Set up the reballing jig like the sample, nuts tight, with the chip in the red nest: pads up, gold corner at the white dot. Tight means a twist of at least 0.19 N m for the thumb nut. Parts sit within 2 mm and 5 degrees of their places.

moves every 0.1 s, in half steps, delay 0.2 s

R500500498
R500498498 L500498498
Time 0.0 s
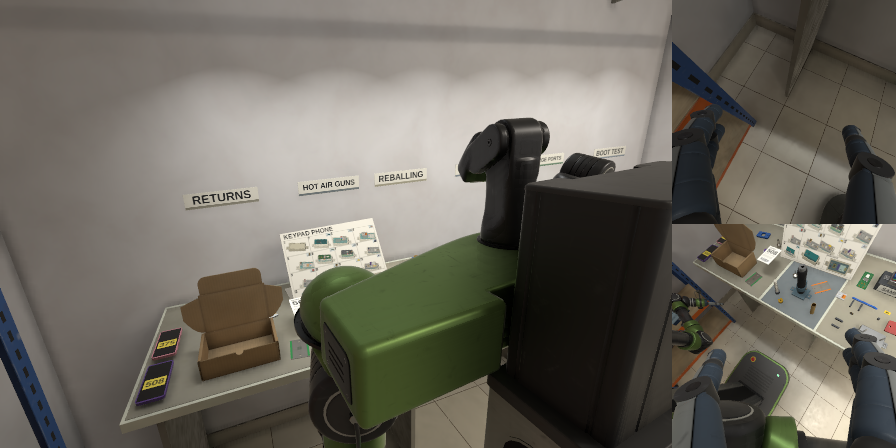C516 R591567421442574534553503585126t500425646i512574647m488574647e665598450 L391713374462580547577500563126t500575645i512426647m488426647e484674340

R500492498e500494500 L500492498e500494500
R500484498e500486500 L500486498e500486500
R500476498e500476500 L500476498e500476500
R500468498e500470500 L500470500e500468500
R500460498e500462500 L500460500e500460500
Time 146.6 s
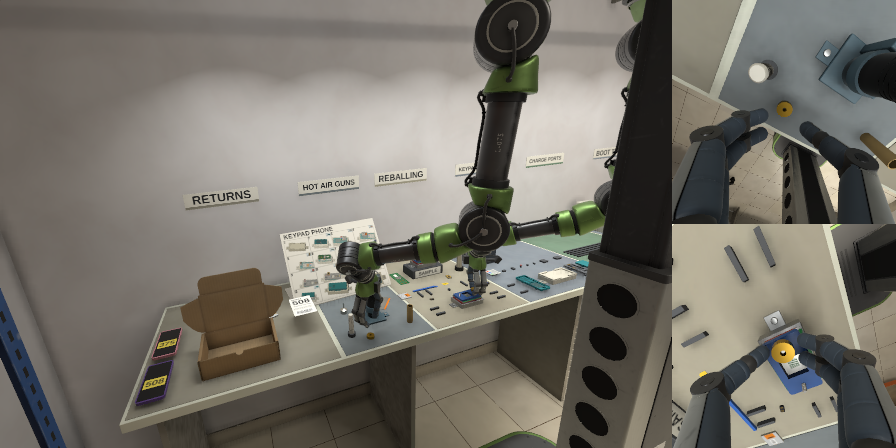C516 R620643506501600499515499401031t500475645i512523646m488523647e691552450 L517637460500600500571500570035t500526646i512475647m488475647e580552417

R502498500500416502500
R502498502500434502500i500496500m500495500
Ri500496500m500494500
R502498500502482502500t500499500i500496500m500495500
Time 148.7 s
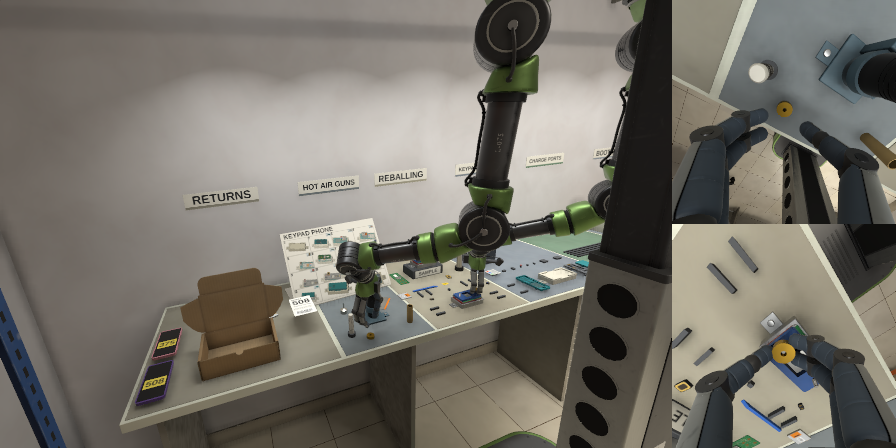C516 R620643506499600500456499410016t500481645i512514646m488514647e681552455 L517637460500600500571500570035t500526646i512475647m488475647e580552417

R502498500500634498500
R502498500498634498500
R502498500498634500500
R502498500498634500500
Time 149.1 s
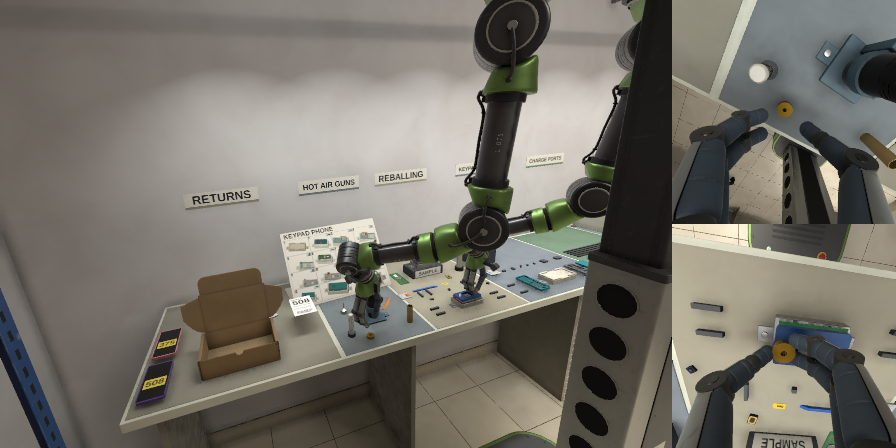C516 R620643506500600501407500464016t500481645i512514646m488514646e670550462 L517637460500600500571500570035t500526646i512475647m488475647e580552417

R502498500498634500500
R502498500498634500500
R502498500498634500500
R502498500498634502500
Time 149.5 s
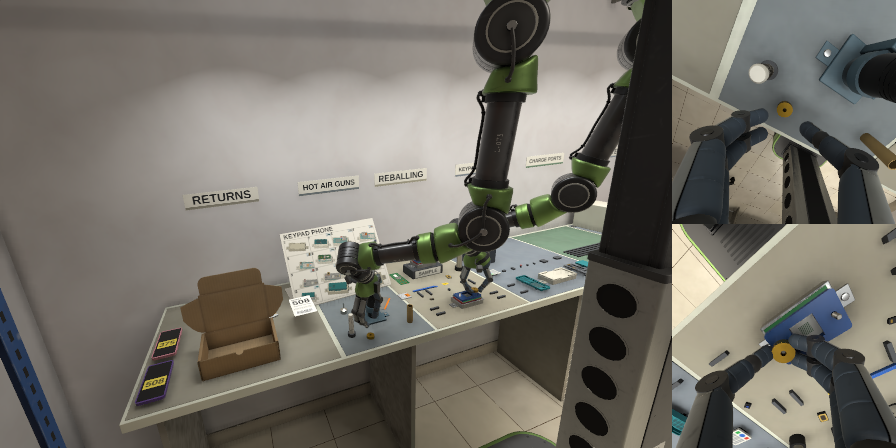C516 R620643506500600501408500538016t500481645i512514646m488513646e666548468 L517637460500600500571500570035t500526646i512475647m488475647e580552417

R504498498498634502500
R504498498498634502500
R502498498498634502500
R502498498498634502500
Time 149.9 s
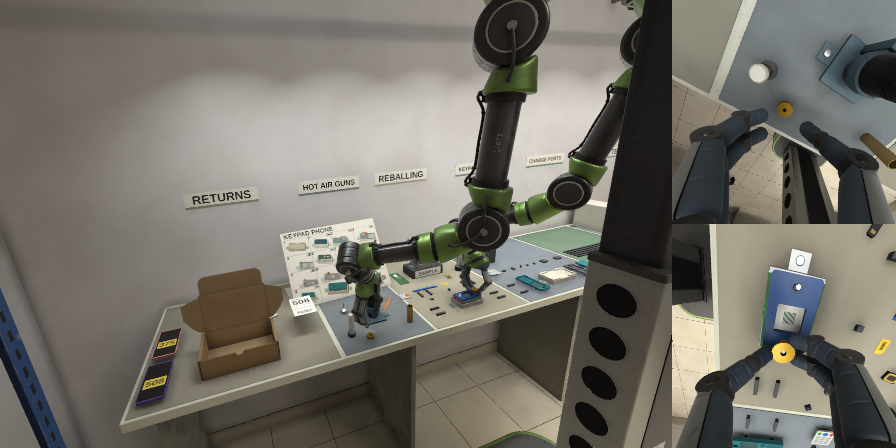C516 R620643506501600501458500591016t500481645i512514646m488513646e669548469 L517637460500600500571500570035t500526646i512475647m488475647e580552417

R502498498500636504500
R502498498500636504500
R502498498500636504500
R502496498500636504500
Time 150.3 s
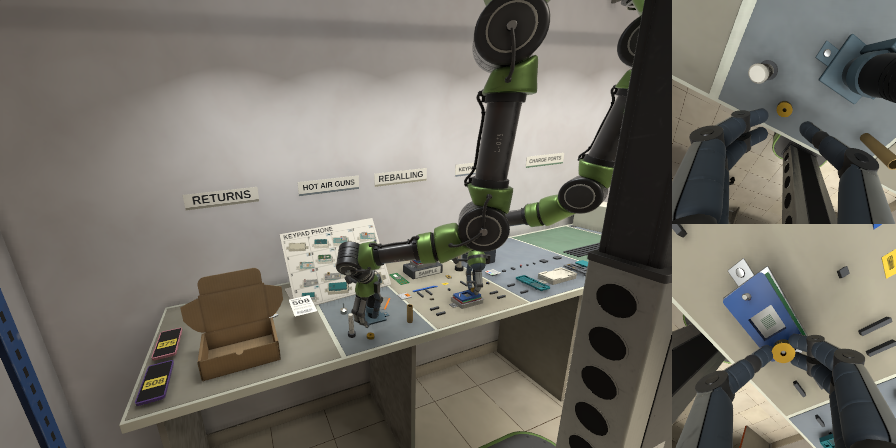C516 R620643506501600500531499595016t500481645i512513646m488513646e678551463 L517637460500600500571500570035t500526646i512475647m488475647e580552417

R502496498500634504500i500494498
R502496498500630504500
R502498498500624504500
R500496498502612504500
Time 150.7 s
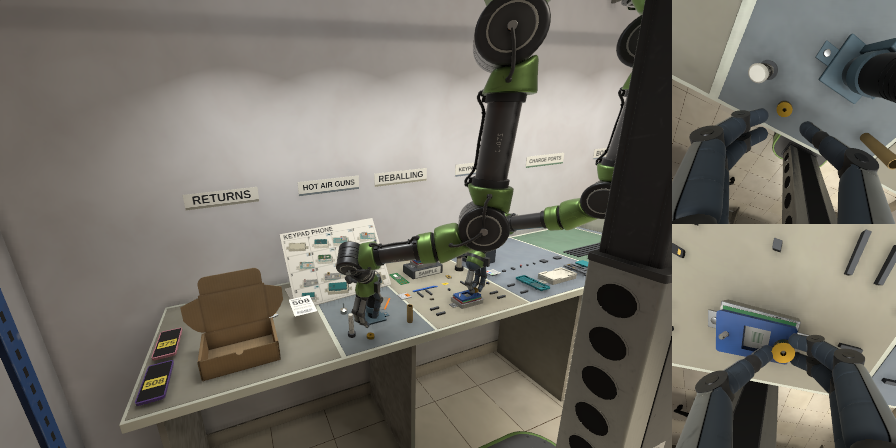C516 R620643506502600500588499548016t500481645i512513646m488513646e687552454 L517637460500600500571500570035t500526646i512475647m488475647e580552417

R500496500502598504500t500507498i500496499m500492497
R500496500502568504500t500503499i500498500m500497499
Rt500499500i500501500m500501500
Rt500498500i500502500m500502500
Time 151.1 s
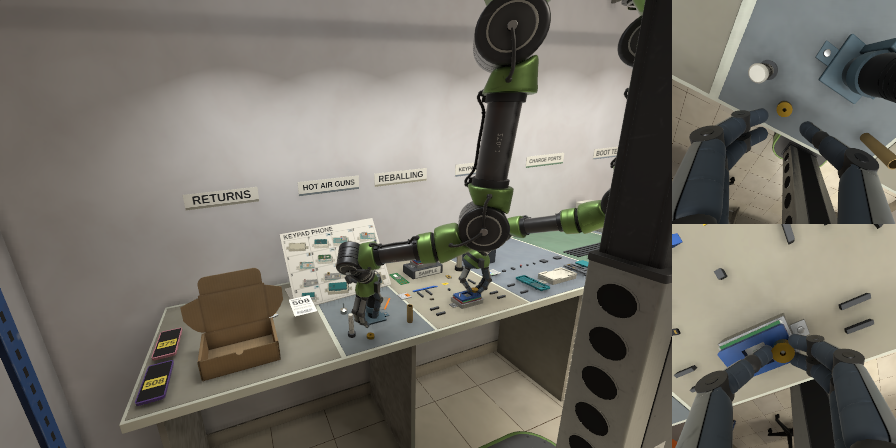C516 R620643506501600499599499488016t500480645i512513646m488513646e692552448 L517637460500600500571500570035t500526646i512475647m488475647e580552417

Rt500497500i500503500m500503500
Rt500496500i500504500m500504500
Rt500497500
Rt500501500i500505500m500504500
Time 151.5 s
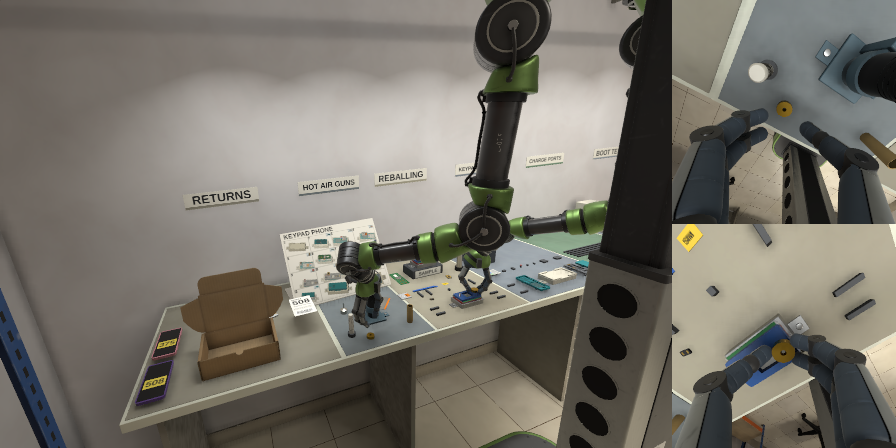C516 R620643506500600500598500478021t500478645i512516646m488516647e693552447 L517637460500600500571500570035t500526646i512475647m488475647e580552417

Rt500501500i500505500m500505500
hold
R502500498500496500500t500499500
R502500498500470500500
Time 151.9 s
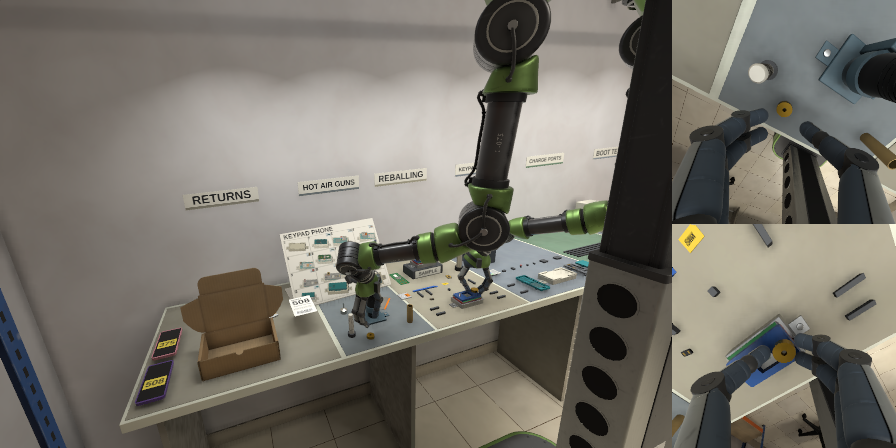C516 R620643506500600500598500478027t500477645i512521646m488521647e693552447 L517637460500600500571500570035t500526646i512475647m488475647e580552417

R502500498500436500500i500501500m500501500
R502498500500400500500
R500498500500376500500
R500498500500364500500
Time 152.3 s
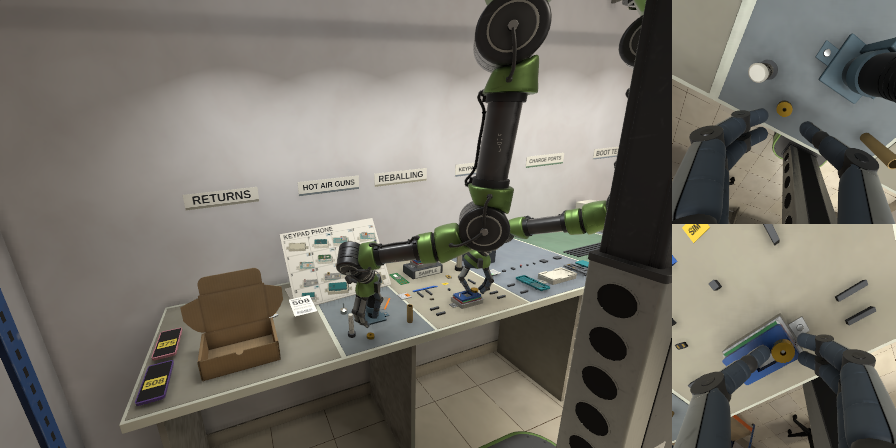C516 R620643506501600500600499506030t500476645i512523646m488523647e691552449 L517637460500600500571500570035t500526646i512475647m488475647e580552417

R498498500500358502500
R500498500498354502500
R500498498498354500500
R502498498498352498500
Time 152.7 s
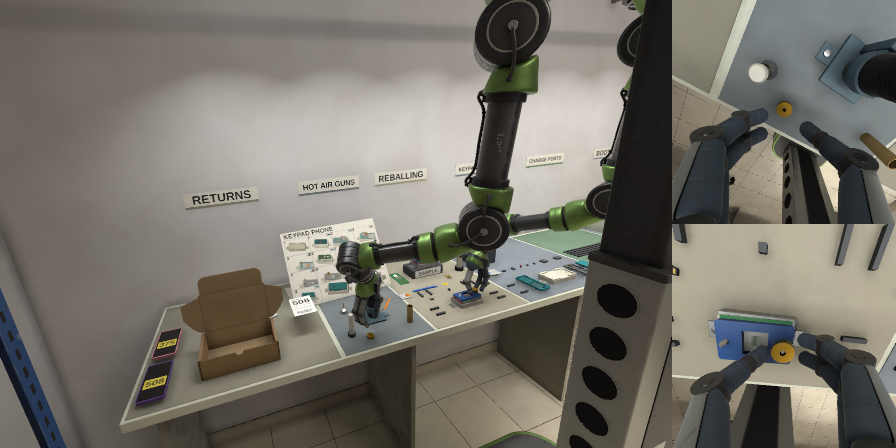C516 R620643506500600501574499568030t500476645i512523646m488523647e682552459 L517637460500600500571500570035t500526646i512475647m488475647e580552417

R500498498500354498500
R502496498500354498500
R500498498500354498500
R502498498500354498500
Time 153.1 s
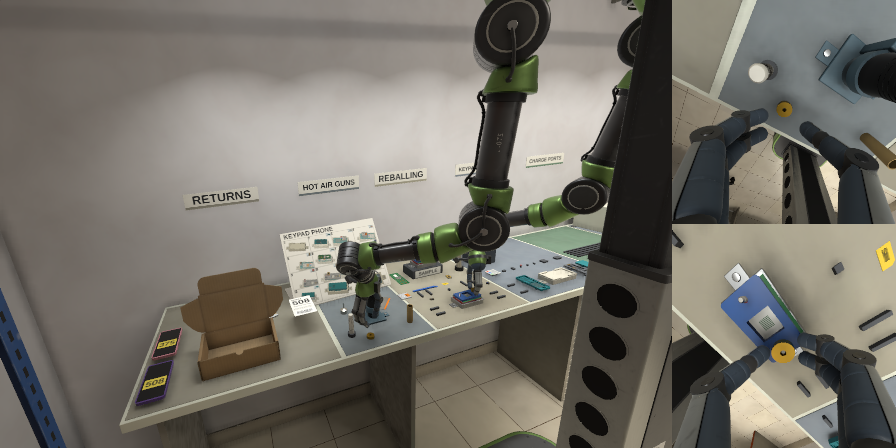C516 R620643507500600501499499600030t500476645i512523646m488523647e672549468 L517637460500600500571500570035t500526646i512475647m488475647e580552417

R500498498498354498500
R502498496498354498500
R500498498500354498500
R504498498500354498500
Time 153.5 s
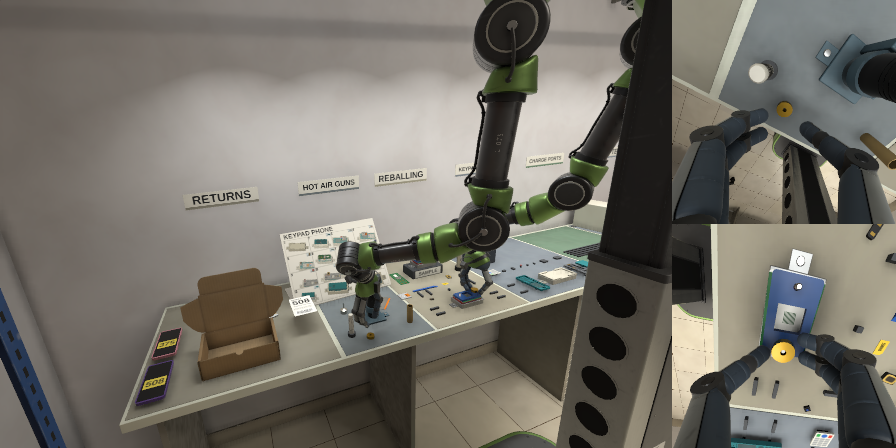C516 R620643507499600500426499567030t500476645i512523646m488523647e666548469 L517637460500600500571500570035t500526646i512475647m488475647e580552417

R504498498500354500500
R504498498500354500500
R504498498502354500500
R504498498502354500500
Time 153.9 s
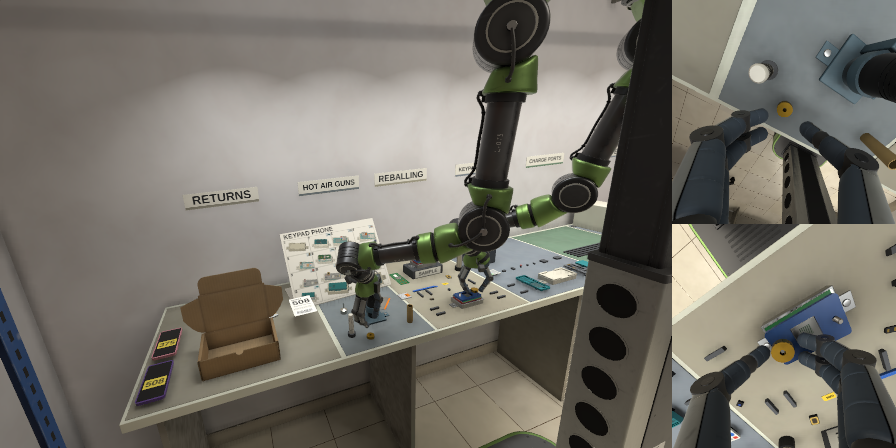C516 R619643506499600499400499490030t500476645i512523646m488523647e669549463 L517637460500600500571500570035t500526646i512475647m488475647e580552417

R504498498502354500500
R504500498502354500500
R504500498502354500500
R504498500502358502500
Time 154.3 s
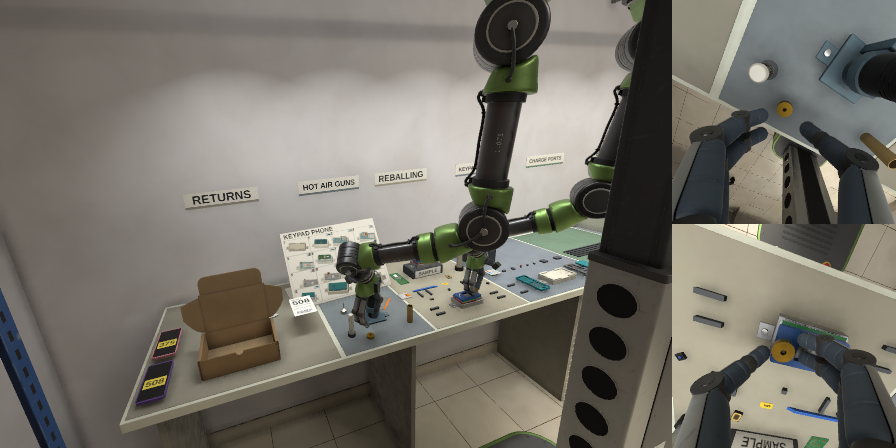C516 R620643506500600499440499420030t500476645i512523646m488523647e681552455 L517637460500600500571500570035t500526646i512475647m488475647e580552417

R502498500502366502500
R502498500502380502500
R502498500500394502500t500502500i500497500m500496500
R502498500500410502500t500504500i500495500m500495500
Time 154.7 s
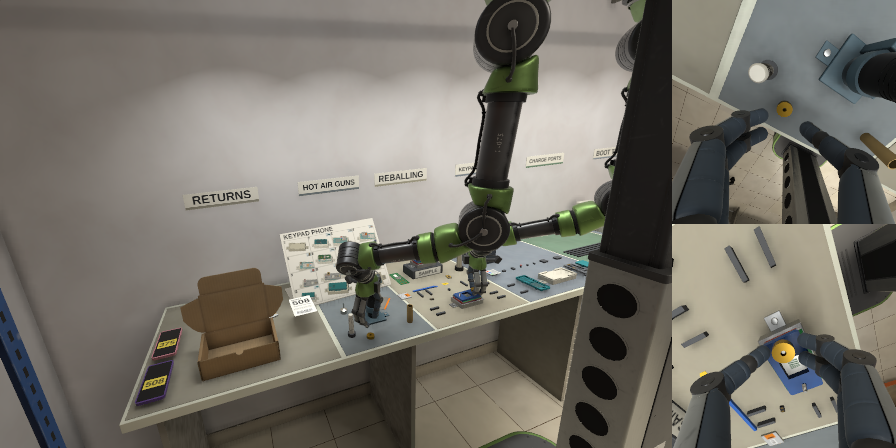C516 R620643506501600499515499401030t500476645i512523646m488523647e691552449 L517637460500600500571500570035t500526646i512475647m488475647e580552417

R502498502502422502500m500495500
R502498502502446502500t500504500i500495500m500495500
Rt500499500i500495500m500495500
Ri500495500m500495500
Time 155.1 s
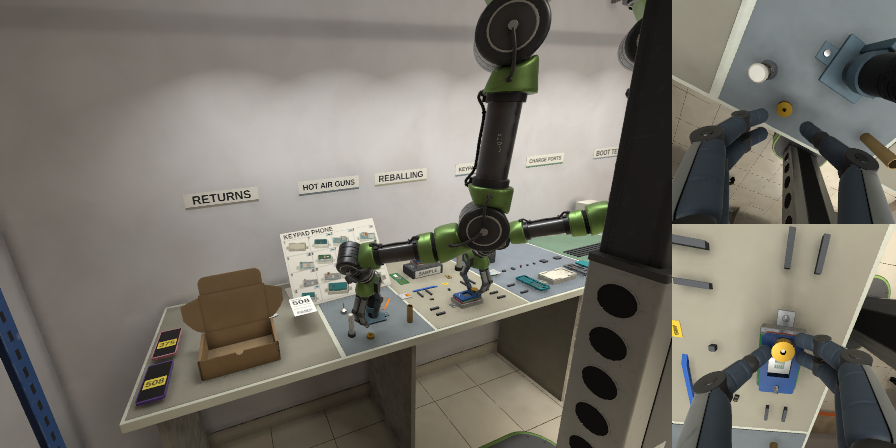C516 R620643506501600499562499421023t500479645i512519646m488519647e695552447 L517637460500600500571500570035t500526646i512475647m488475647e580552417

Ri500495500m500495500
R502500498i500495500m500500499
Rt500502500i500499500m500498499
Rt500506498i500496498m500495498
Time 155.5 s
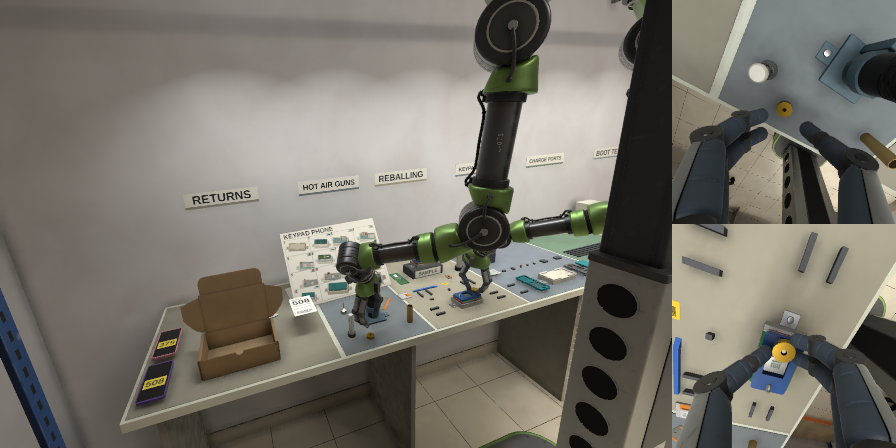C516 R620643506500600500568500427020t500478645i512514647m488515647e695552446 L517637460500600500571500570035t500526646i512475647m488475647e580552417

R500500500500512500500t500510497i500494497m500491497
R500498500500530500500t500508497m500492497
R502498498500548500500i500494498
R502498498500562500500t500507498
R502498500500572500500
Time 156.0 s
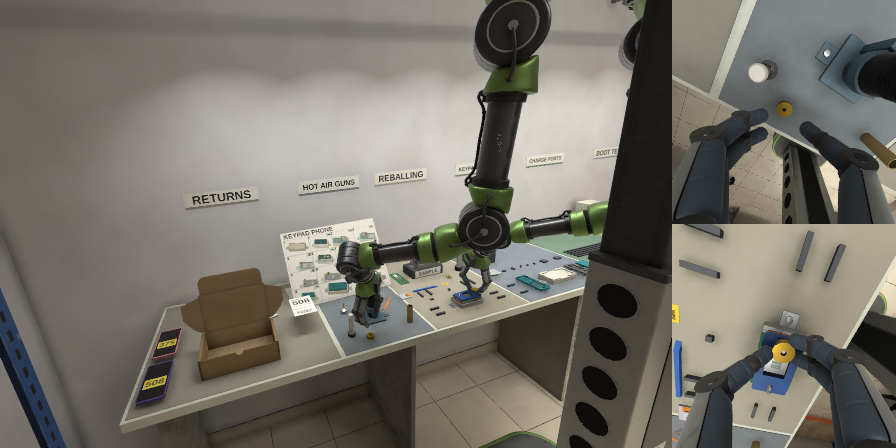C516 R620643506500600499561499421016t500480644i512513646m488514646e695552447 L517637460500600500571500570035t500526646i512475647m488475647e580552417

R500498500502582502500m500493498
R500498500502594500500
R500498500502606500500t500505498i500496498m500494498
R500498500500618500500
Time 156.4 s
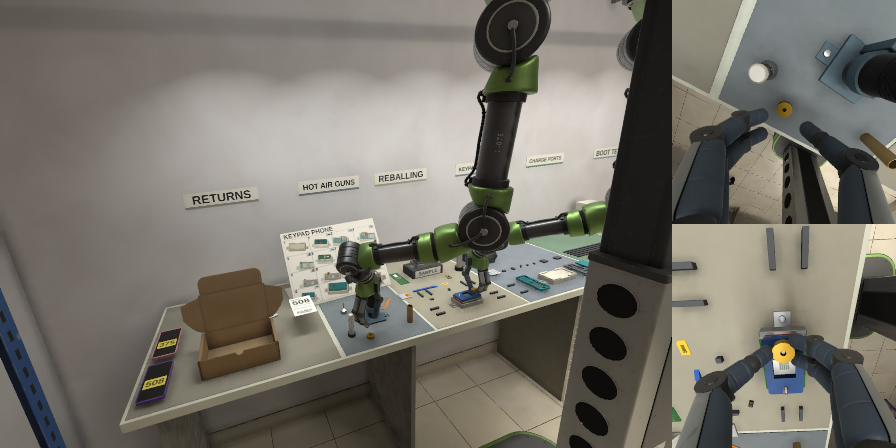C516 R620643506500600499525499403016t500480644i512513646m488514646e691552450 L517637460500600500571500570035t500526646i512475647m488475647e580552417

R502498500500626500500t500506498
R502498500500632500500t500507498i500494498m500493497
R502498500500634500500t500508498m500492497
R502498500500634498500i500493498m500491497
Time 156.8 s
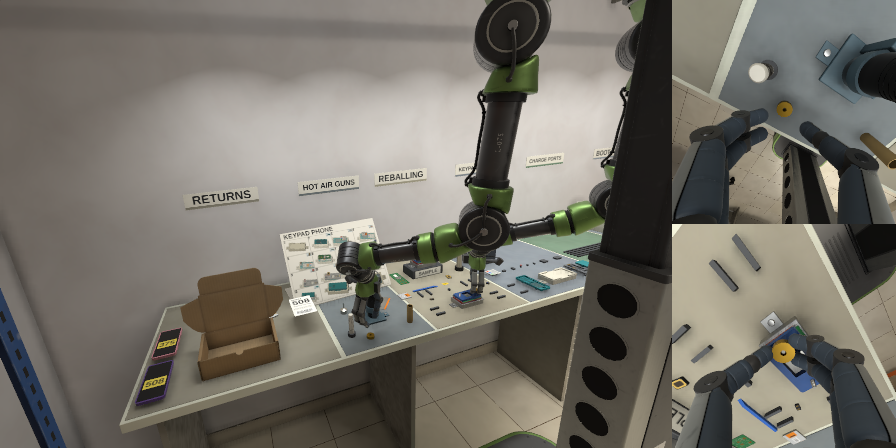C516 R620643506499600499460499408016t500480644i512513646m488514646e682552455 L517637460500600500571500570035t500526646i512475647m488475647e580552417

R502498500500634498500
R502498500498632498500
R502498500498634500500t500508497
R502498500498634500500
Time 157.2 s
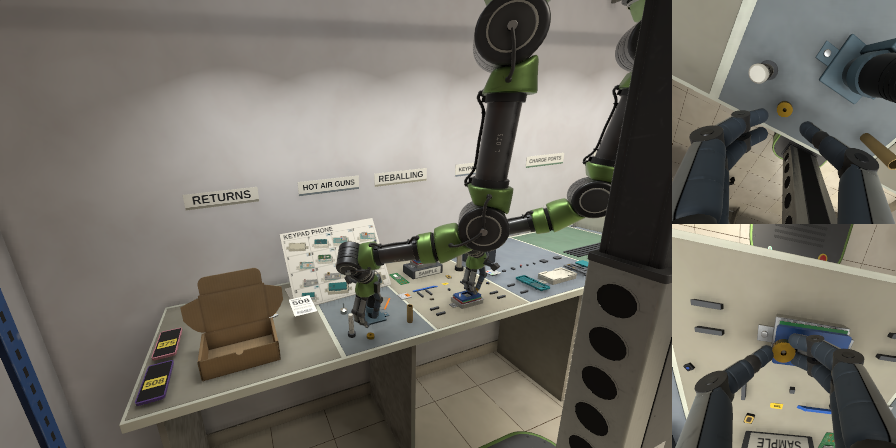C516 R620643506499600500408500461016t500481645i512513646m488514646e671550462 L517637460500600500571500570035t500526646i512475647m488475647e580552417

R502498500498634500500
R502498500498634500500
R502498498498634500500
R502498498498634500500
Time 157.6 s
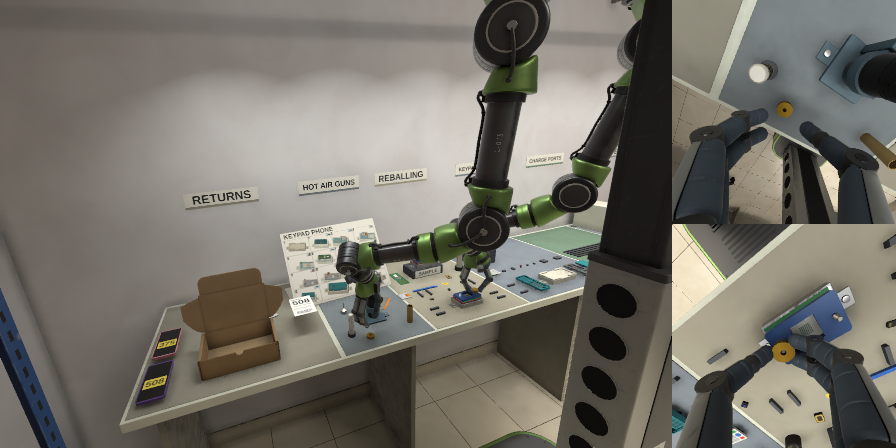C516 R620643506500600501406499535016t500481644i512513646m488513646e666548468 L517637460500600500571500570035t500526646i512475647m488475647e580552417

R502498498498634502500
R504498498498634502500
R504498498498634502500t500508498i500494498m500492497
R502498498498632502500t500505499i500496499m500494498
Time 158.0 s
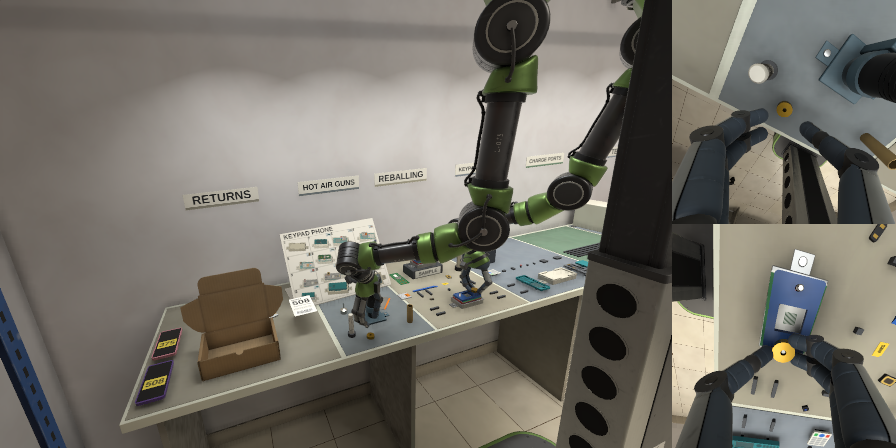C516 R620643506500600501455499590016t500480644i512513646m488513646e669548469 L517637460500600500571500570035t500526646i512475647m488475647e580552417

R502498498498632500500t500506498i500495498
R502498498500632500500t500507498i500494498m500493497
R502498498500634500500
R502498498500634502500t500505499i500496499m500494498
